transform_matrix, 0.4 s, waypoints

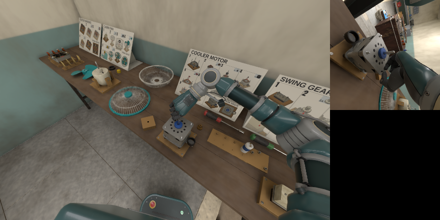R 475 37 125, 20 46 -86, -91 41 1, 0, tips 18 34 107, 18 56 109, 7 43 68, -10 41 60, -21 40 54. Base. Camera 130 13 560, 63 13 -76, 20 -98 0
matrix: -0.360 -0.912 0.198 0.475 -0.785 0.411 0.464 0.037 -0.505 0.012 -0.863 0.125; gripper: 0.000; thumb: 0.018 0.034 0.107; index: 0.018 0.056 0.109; middle: 0.007 0.043 0.068; ring: -0.010 0.041 0.060; little: -0.021 0.040 0.054
base: 0.000 0.000 0.000

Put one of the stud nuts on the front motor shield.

matrix: -0.360 -0.912 0.198 0.475 -0.785 0.411 0.464 0.037 -0.504 0.012 -0.863 0.116; thumb: 0.018 0.038 0.105; index: 0.019 0.053 0.107; ring: -0.010 0.040 0.060; little: -0.020 0.040 0.054
